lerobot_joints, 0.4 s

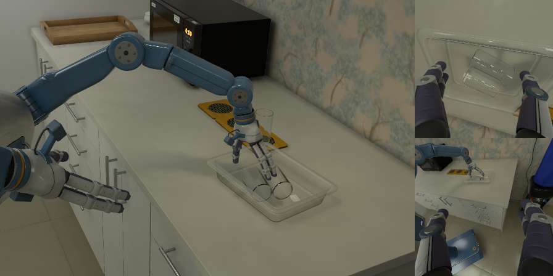R joints 172 33 81 27 -77 15, 549 -254 421, 28 82 -50, 91 -40 -13, 126, tips 0 -75 146, 12 74 147, -12 74 147. L joints 130 19 59 -13 -55 -44, 703 404 111, 23 4 -97, -81 55 -17, 126, tips 0 75 145, 12 -74 147, -12 -74 147. Torso joints 799. Camera 924 -896 892, -24 85 -47, 95 30 6
{"right_j1.pos": 171.9, "right_j2.pos": 33.2, "right_j3.pos": 80.8, "right_j4.pos": 26.7, "right_j5.pos": -77.1, "right_j6.pos": 14.6, "right_grip.pos": 100, "right_thumb_x.pos": 0.0, "right_thumb_y.pos": -74.9, "right_thumb_z.pos": 145.6, "right_index_x.pos": 11.5, "right_index_y.pos": 73.6, "right_index_z.pos": 146.7, "right_middle_x.pos": -11.5, "right_middle_y.pos": 73.6, "right_middle_z.pos": 146.7, "left_j1.pos": 130.1, "left_j2.pos": 19.5, "left_j3.pos": 59.3, "left_j4.pos": -12.8, "left_j5.pos": -55.0, "left_j6.pos": -44.1, "left_grip.pos": 100, "left_thumb_x.pos": 0.0, "left_thumb_y.pos": 75.1, "left_thumb_z.pos": 145.4, "left_index_x.pos": 11.5, "left_index_y.pos": -74.1, "left_index_z.pos": 146.5, "left_middle_x.pos": -11.5, "left_middle_y.pos": -74.1, "left_middle_z.pos": 146.5, "t1.pos": 798.9}

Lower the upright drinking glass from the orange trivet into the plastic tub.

{"right_j1.pos": 171.9, "right_j2.pos": 33.2, "right_j3.pos": 80.7, "right_j4.pos": 26.8, "right_j5.pos": -77.1, "right_j6.pos": 14.5, "right_grip.pos": 100, "right_thumb_x.pos": 0.0, "right_thumb_y.pos": -74.9, "right_thumb_z.pos": 145.6, "right_index_x.pos": 11.5, "right_index_y.pos": 73.6, "right_index_z.pos": 146.8, "right_middle_x.pos": -11.5, "right_middle_y.pos": 73.6, "right_middle_z.pos": 146.8, "left_j1.pos": 127.3, "left_j2.pos": 19.7, "left_j3.pos": 60.9, "left_j4.pos": -12.5, "left_j5.pos": -50.9, "left_j6.pos": -44.0, "left_grip.pos": 100, "left_thumb_x.pos": 0.0, "left_thumb_y.pos": 75.1, "left_thumb_z.pos": 145.4, "left_index_x.pos": 11.5, "left_index_y.pos": -74.1, "left_index_z.pos": 146.5, "left_middle_x.pos": -11.5, "left_middle_y.pos": -74.1, "left_middle_z.pos": 146.5, "t1.pos": 798.9}
